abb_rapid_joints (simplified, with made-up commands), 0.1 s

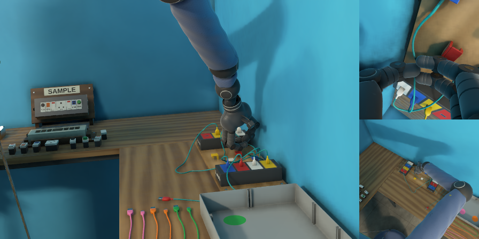R joints 84 22 -122 79 -23 -5 -45, 929 15 41, 34 42 -84, -90 -13 -42, 0, tips 0 -9 160, 15 4 161, -15 4 161. Torso joints 865. Base. Camera 338 -1481 537, 23 94 -24, 96 -26 -6
MoveAbsJ [83.8,21.8,-122.4,79.4,-22.8,-4.6,-45.2], v10, fine, tool0;
g_MoveTo 0.0;
Set_thumb [0.0,-9.4,159.6];
Set_index [15.2,4.1,161.1];
Set_middle [-15.2,3.9,160.9];
Set_torso [865.3];
Set_base [0.0,0.0,0.0];

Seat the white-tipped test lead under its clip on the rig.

MoveAbsJ [84.8,21.7,-122.5,80.6,-24.4,-5.5,-44.6], v60, fine, tool0;
Set_thumb [0.0,-6.3,157.6];
Set_index [15.2,0.3,158.7];
Set_middle [-15.2,0.3,159.3];
Set_base [0.1,-0.1,0.0];
